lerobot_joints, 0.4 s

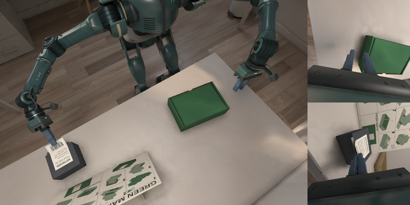R joints 145 111 -133 76 -69 49 -138, 437 -664 95, 85 9 -52, 51 5 86, 0. L joints 107 36 -105 79 -72 73 39, 574 172 138, 16 -21 -96, -4 -98 20, 24. Torso joints 274. Base. Camera 772 -330 836, -39 16 -91, 43 90 -2
{"right_j1.pos": 144.9, "right_j2.pos": 110.8, "right_j3.pos": -133.3, "right_j4.pos": 76.2, "right_j5.pos": -68.7, "right_j6.pos": 48.8, "right_j7.pos": -138.2, "right_grip.pos": 0, "left_j1.pos": 107.4, "left_j2.pos": 36.4, "left_j3.pos": -104.9, "left_j4.pos": 79.4, "left_j5.pos": -72.5, "left_j6.pos": 73.3, "left_j7.pos": 39.1, "left_grip.pos": 22, "t1.pos": 273.5, "forward.pos": 0.0, "left.pos": 0.0, "turn_left.pos": 0.0}

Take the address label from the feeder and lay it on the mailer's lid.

{"right_j1.pos": 143.4, "right_j2.pos": 109.9, "right_j3.pos": -130.7, "right_j4.pos": 76.8, "right_j5.pos": -69.5, "right_j6.pos": 50.2, "right_j7.pos": -136.1, "right_grip.pos": 0, "left_j1.pos": 107.5, "left_j2.pos": 36.5, "left_j3.pos": -104.9, "left_j4.pos": 79.6, "left_j5.pos": -72.5, "left_j6.pos": 73.3, "left_j7.pos": 39.2, "left_grip.pos": 22, "t1.pos": 273.4, "forward.pos": 0.0, "left.pos": 0.0, "turn_left.pos": 0.0}
